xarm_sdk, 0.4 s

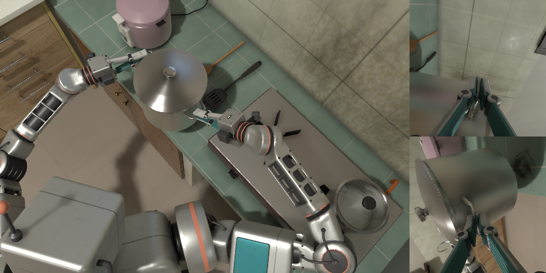R 494 -380 278, 67 52 -53, -48 -23 -84, 7. L 762 -245 280, 19 -98 -1, 0 -1 100, 8. Camera 111 -254 1195, 31 -12 -94, -26 -96 4
right.set_servo_cartesian([494.0, -380.3, 277.9, -122.1, 5.4, -55.8])
right.set_gripper_position(42)
left.set_servo_cartesian([762.1, -245.2, 280.2, 90.4, -0.2, 10.8])
left.set_gripper_position(45)

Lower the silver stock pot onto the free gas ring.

right.set_servo_cartesian([491.7, -386.5, 293.4, -121.4, 5.1, -55.0])
right.set_gripper_position(0)
left.set_servo_cartesian([751.2, -251.0, 294.2, 90.4, -0.3, 10.1])
left.set_gripper_position(0)
